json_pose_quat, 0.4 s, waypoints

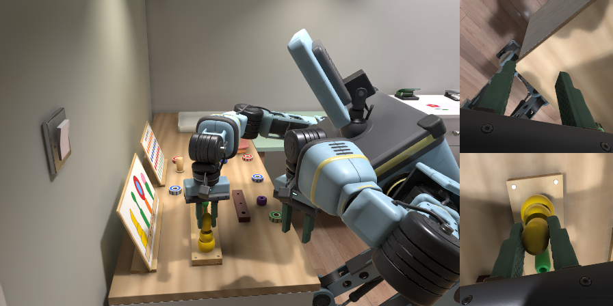R 553 68 110, 0 3 -100, 99 13 0, 25. L 358 213 172, 0 1 -100, 62 -79 0, 44. Base. Camera 589 878 647, -10 -92 -39, -99 10 2
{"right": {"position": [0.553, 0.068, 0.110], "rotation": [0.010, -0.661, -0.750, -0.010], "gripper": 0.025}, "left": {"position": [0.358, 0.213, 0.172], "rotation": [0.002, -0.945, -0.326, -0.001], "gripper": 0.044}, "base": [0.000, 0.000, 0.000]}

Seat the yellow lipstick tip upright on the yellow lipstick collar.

{"right": {"position": [0.554, 0.064, 0.111], "rotation": [0.085, -0.672, -0.731, -0.075], "gripper": 0.013}, "left": {"position": [0.358, 0.212, 0.172]}}
